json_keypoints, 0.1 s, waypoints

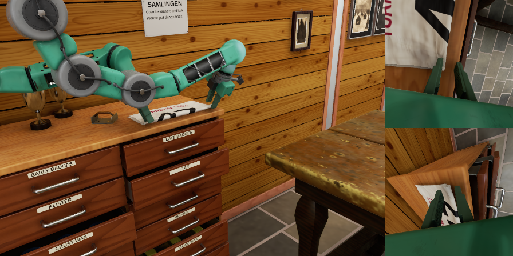R 366 -700 969, 43 27 -86, -78 -38 -50, 26. L 236 -460 964, 5 -34 -94, -92 -38 9, 26. Base. Camera -812 -496 1309, 93 -10 -34, -13 -99 -5
{"right": {"points": [314.4, -731.5, 1072.3, 383.6, -690.9, 980.1, 347.6, -708.3, 957.0]}, "left": {"points": [229.5, -418.8, 1076.7, 214.7, -469.0, 966.3, 257.2, -451.4, 962.2]}, "base": [0.0, 0.0, 0.000]}

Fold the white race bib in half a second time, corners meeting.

{"right": {"points": [303.4, -739.7, 1087.5, 380.3, -695.9, 1000.0, 328.6, -720.6, 967.1]}, "left": {"points": [218.9, -422.5, 1091.7, 202.3, -473.5, 981.5, 248.5, -454.3, 977.1]}, "base": [0.0, 0.1, 0.000]}
